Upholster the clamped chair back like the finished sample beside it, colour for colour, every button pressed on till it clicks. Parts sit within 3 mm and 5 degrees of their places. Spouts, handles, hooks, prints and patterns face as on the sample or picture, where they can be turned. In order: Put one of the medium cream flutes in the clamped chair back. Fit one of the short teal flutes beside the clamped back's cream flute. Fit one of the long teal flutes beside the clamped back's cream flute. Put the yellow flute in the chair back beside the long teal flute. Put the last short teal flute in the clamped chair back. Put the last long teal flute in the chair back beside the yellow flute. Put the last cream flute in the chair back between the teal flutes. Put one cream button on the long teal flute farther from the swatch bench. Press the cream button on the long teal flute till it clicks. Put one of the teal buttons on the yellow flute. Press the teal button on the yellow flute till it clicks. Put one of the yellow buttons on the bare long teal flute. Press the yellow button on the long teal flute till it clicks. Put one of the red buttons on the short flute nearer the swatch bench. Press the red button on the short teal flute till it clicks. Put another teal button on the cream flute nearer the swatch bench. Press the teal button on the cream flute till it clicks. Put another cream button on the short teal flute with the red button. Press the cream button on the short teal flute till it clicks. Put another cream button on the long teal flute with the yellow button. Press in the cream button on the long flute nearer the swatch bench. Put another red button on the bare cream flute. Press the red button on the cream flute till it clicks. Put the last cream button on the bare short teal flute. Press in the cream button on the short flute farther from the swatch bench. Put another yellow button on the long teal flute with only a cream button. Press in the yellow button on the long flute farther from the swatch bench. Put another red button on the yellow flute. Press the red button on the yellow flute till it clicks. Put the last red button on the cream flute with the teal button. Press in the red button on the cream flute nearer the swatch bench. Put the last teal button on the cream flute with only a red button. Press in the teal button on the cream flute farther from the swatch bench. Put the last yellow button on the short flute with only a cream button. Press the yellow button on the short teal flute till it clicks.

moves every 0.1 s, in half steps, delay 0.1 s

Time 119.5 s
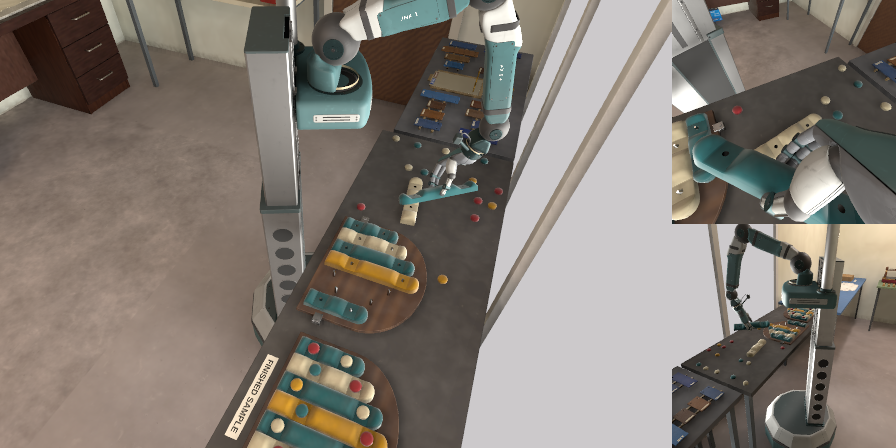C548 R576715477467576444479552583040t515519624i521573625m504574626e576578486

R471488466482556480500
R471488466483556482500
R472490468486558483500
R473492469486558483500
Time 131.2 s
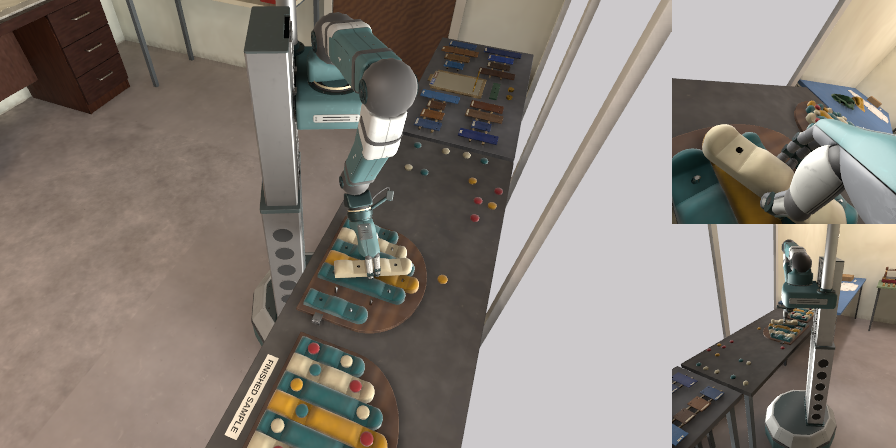C548 R527730419517599498506497400040t514519624i521574625m504575625e522598416

B509500478
B515500461
B519499447
R500500500 B523499437
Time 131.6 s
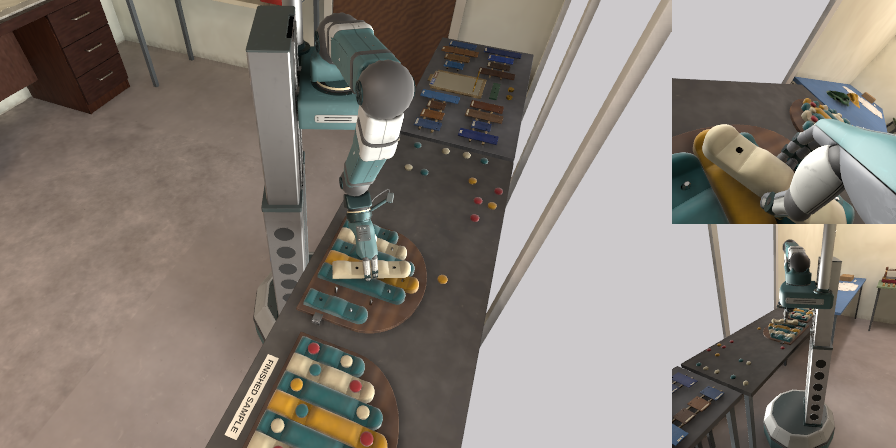C548 R526730417517599497500496400040t514519624i521574625m504575625e520598414

R497500499 B525498432
B526498431
B525498433
R500500500502500499500 B523499440
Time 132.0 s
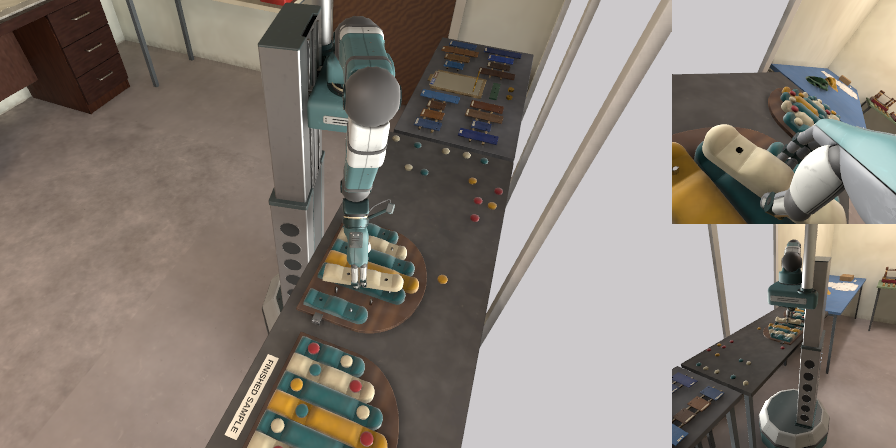C548 R519730409516599493480496402040t514519624i521574625m504575625e513598408

B520499449
R498498501500500500500 B515499462
B509500476
R498500501
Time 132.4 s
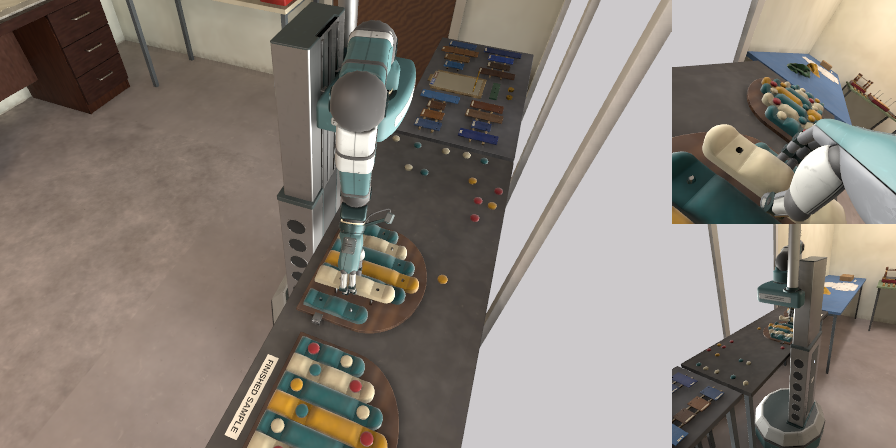C548 R514730405515599492465497406040t514519624i521574625m504575625e508598404

R500500500
hold
hold
R493510500503502501500
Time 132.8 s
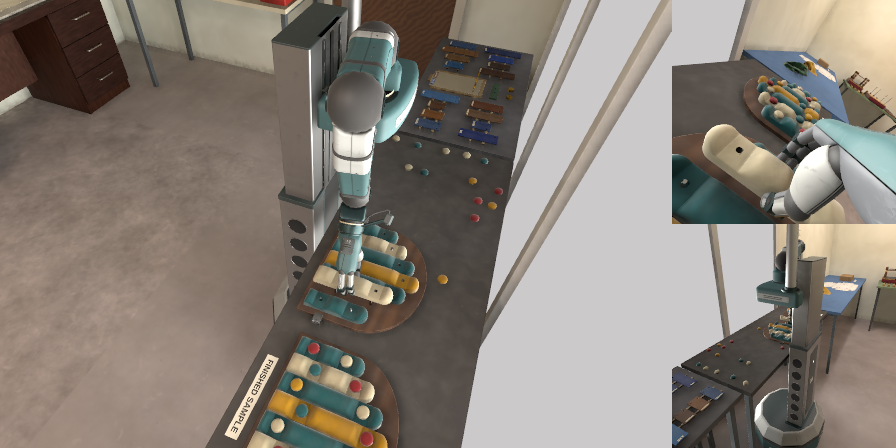C548 R514730405515599491463497407040t514519624i521574625m504575625e508598404

R484520500504502502500
R487522501
R496518500
R500516500
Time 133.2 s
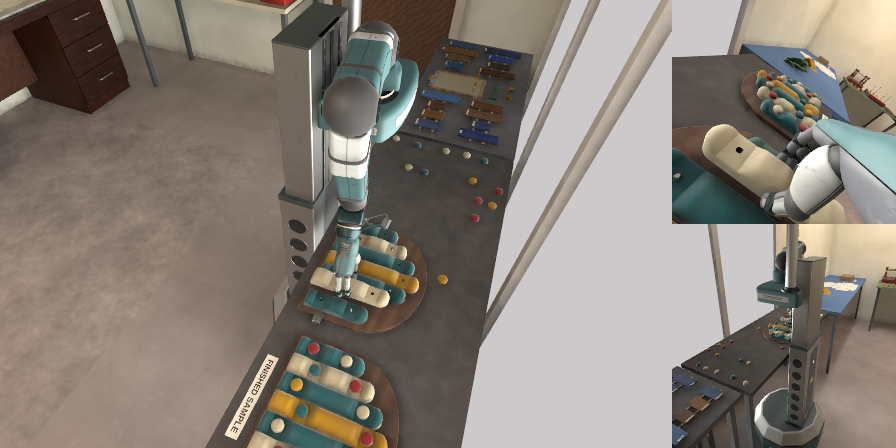C548 R512733405514599493463498407040t514519624i521574625m504575625e506601404

R500516500
R500514500
R500512500
R500508500
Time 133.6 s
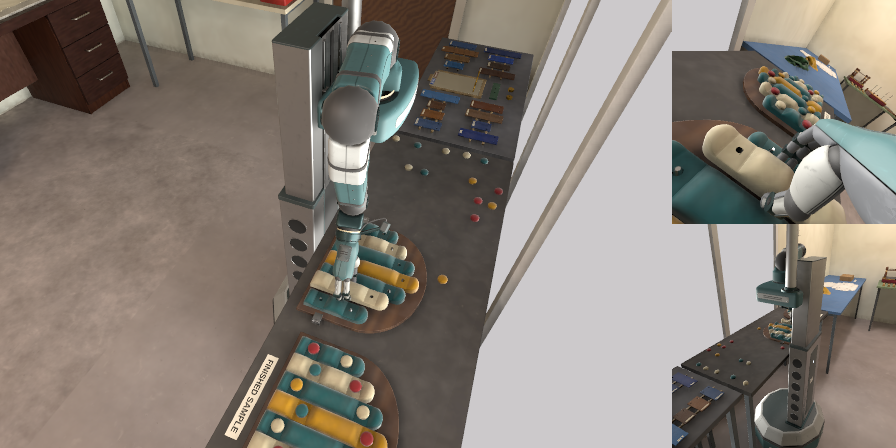C548 R512737405514599493463498407040t514519624i521574625m504575625e506604403

Rt502518496
hold
hold
Rt501510498i500495499m500497499
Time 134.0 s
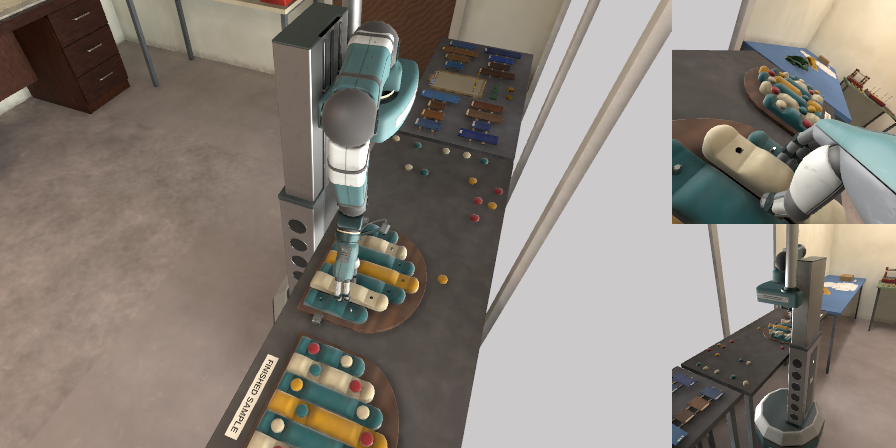C548 R511738404513599492463498407040t515519624i521573625m504574625e505605403

R500500500t499500500i500501500m500500501
R500488500t500498500i500502500m500502500
R501472502t500496500i500504500m500504500
R501464502t500492500i500508500m500508500
R501466502t500493500m500506500
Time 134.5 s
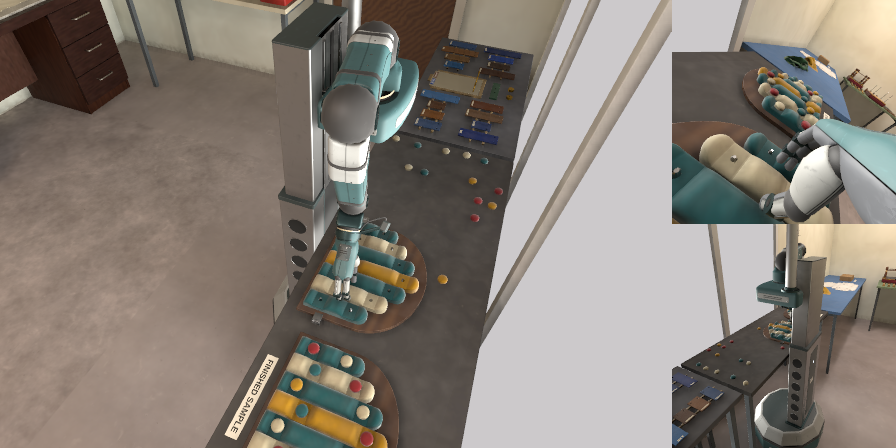C548 R511735404513599493463498407044t514517624i521576625m504576625e505602404

R500478500t501496500m500504500
hold
hold
hold
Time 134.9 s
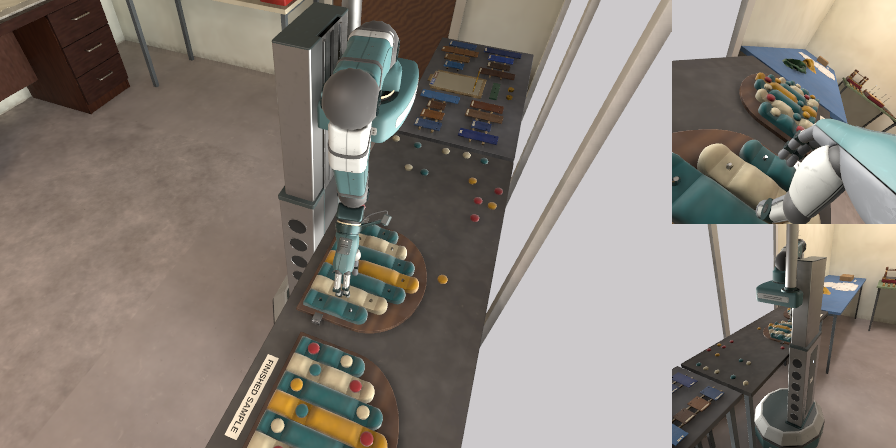C548 R511730405513599493463498407057t515511624i521583625m504583625e506597404

Ri500501500m500499500
Rt500495501i499507501m500490497
Rt500486501i497515501m501470480
Rt500481499i495518499m501464461
Rt500483498i495515497m501474459
Ri498508498
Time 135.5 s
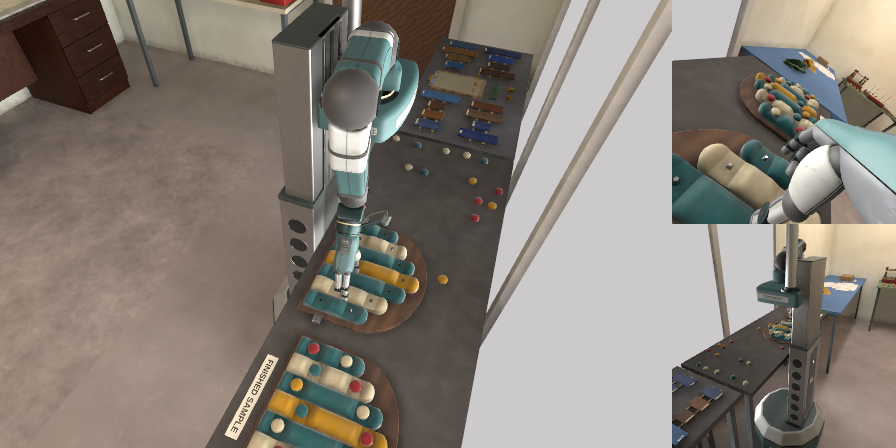C548 R511730405513599493463498407063t515498625i518598626m505553605e506597404

Ri499504499m501497489
Rm501499494
Rm500500495
R510498501500498500500t500516501i499489501m500501497
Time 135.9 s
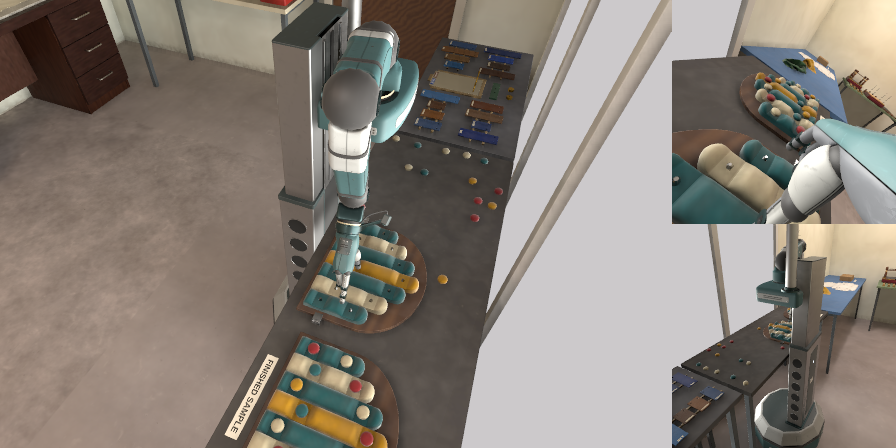C548 R511730405513599493463498407071t515488623i516606624m506543577e506597404

R526498506500490500500
R555496515501480502500t500514501i500485501
R583494524502468503500t500511500i500487500
R605492530502458503500t500513500i500487500
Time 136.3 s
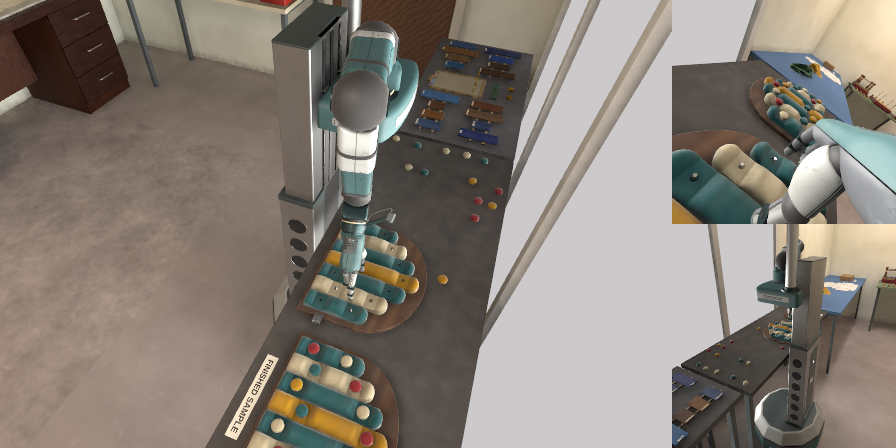C548 R517730406513599494470498405050t515503624i515593625m506544574e512597403

R618494536500450504500t500512500i500488500
R623494542500448504500t500511500i500489500
R624496547499446503500t500502500i500496500m500500499
R622496552499446503500t500501500i500496500m500500499
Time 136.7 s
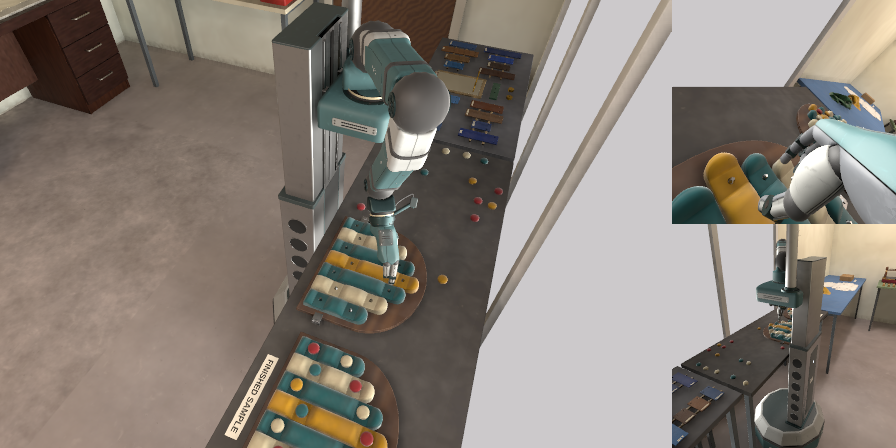C548 R541728414511599499505499400028t515517625i515577625m506544574e537597404

R620498556499444503500t500499500i500499500m500499500
R620500560499444503500t501507499i501492499m500500499
R617500564499446503500t500503500i500498500m500500501
R617502567499446503500t500507499i500494499m500500499
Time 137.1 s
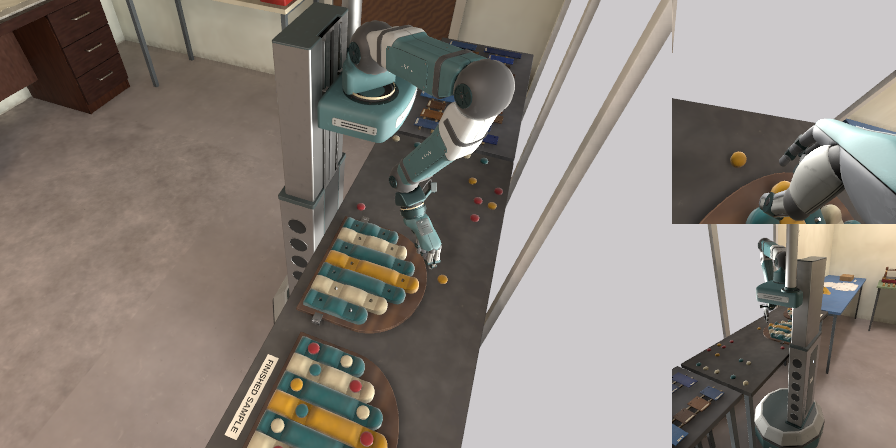C548 R566728425507600502545499411024t515519625i515573625m506543574e566596416

R614504571498446504500t499499500i499502500m500500501
R615504572498448504500
R613506573498452504500i500503501
R608510572497456502500t500499500
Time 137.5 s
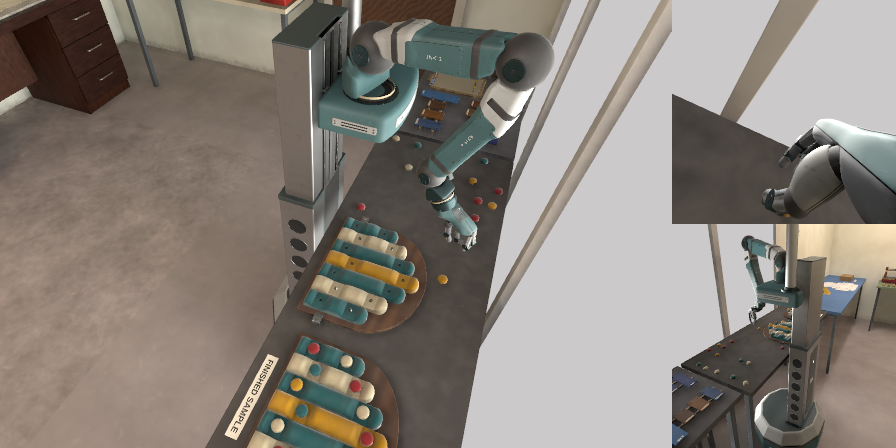C548 R589728439503600502576500435020t515522624i515571625m506543574e587593436

R602510566497460502500
R585510555498468501500
R559508538498480501500
R532506523500490500500
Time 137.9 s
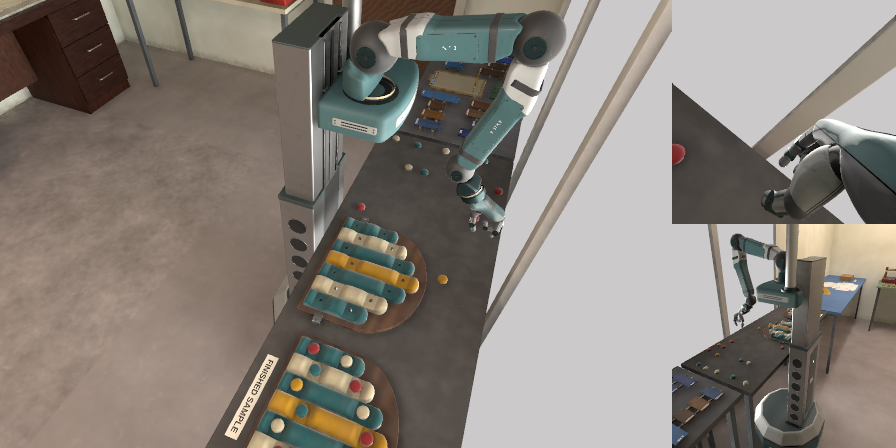C548 R610731453500600500592500460022t515521624i515573626m506543574e597591454

R513502511
hold
hold
hold
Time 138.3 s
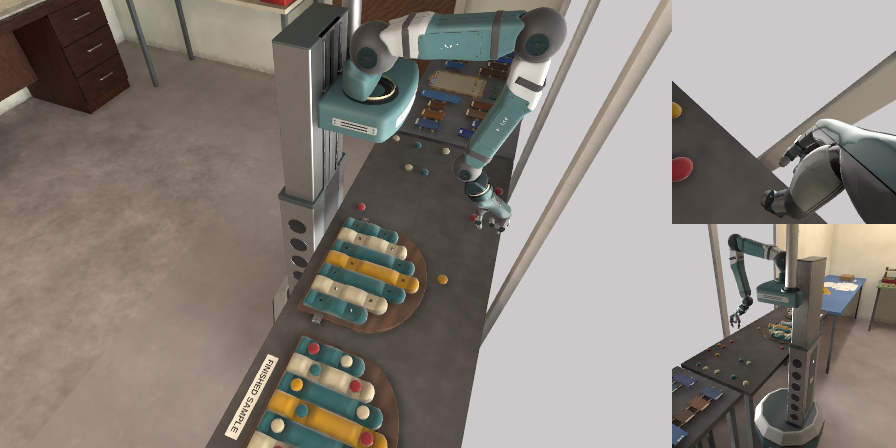C548 R614732455500600500593500464022t515521624i515573626m506543574e598592457

B498500499
B492500497
B484500493
B475500490
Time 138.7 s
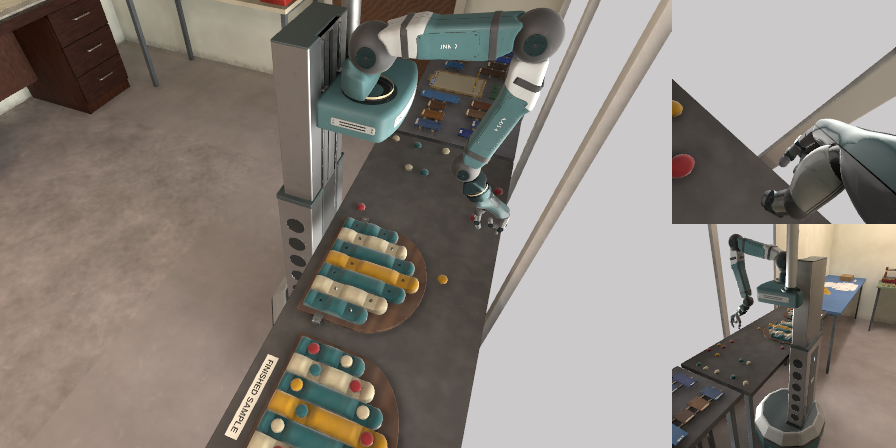C548 R612732455500600500593500463022t515521624i515573626m506543574e597592457

B466500487
B458500484
B452501481
B446501478
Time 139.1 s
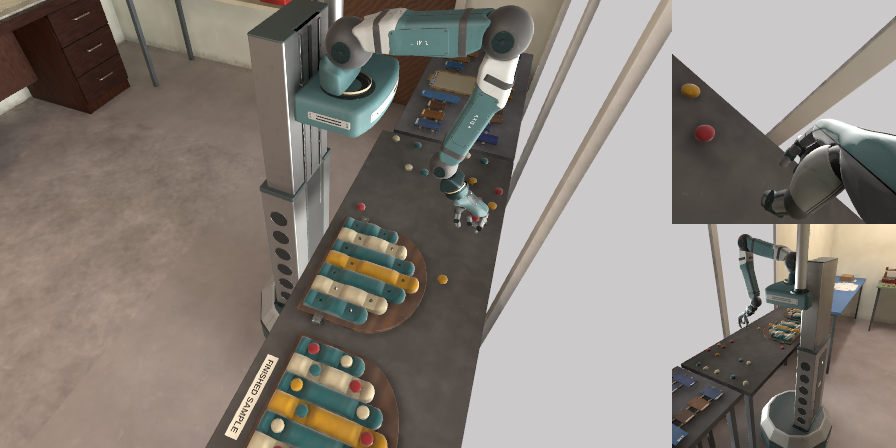C548 R596732457500600500591500459022t515521624i515573626m506543574e583592459

R499500498 B441501476
B436501474
B433502472
B431502471
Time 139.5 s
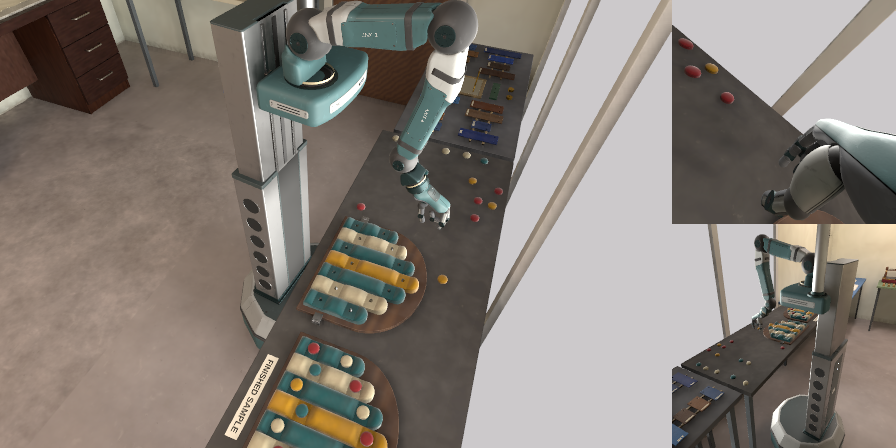C548 R568732461500600500588500452022t515521624i515573626m506543574e557592464

B431502472
B430502472
B431502471
B434502473
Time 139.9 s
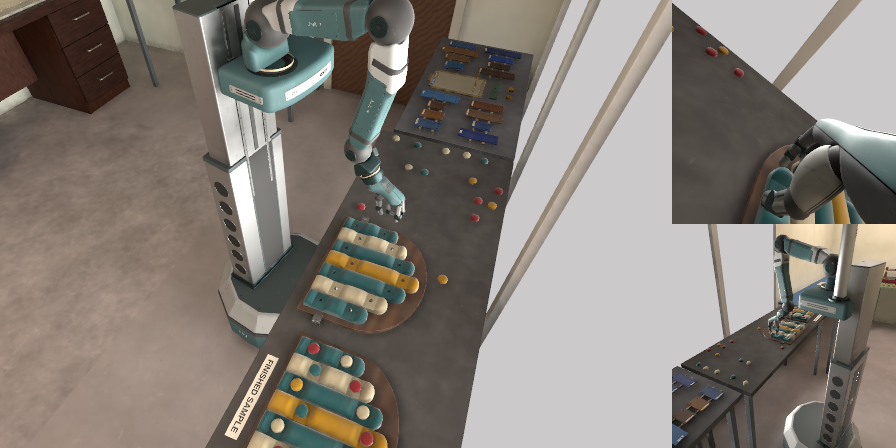C548 R537732468500600500583500445022t515521624i515573626m506543574e526592472

B437501475
R502500499 B442501477
B447501477
B454501479
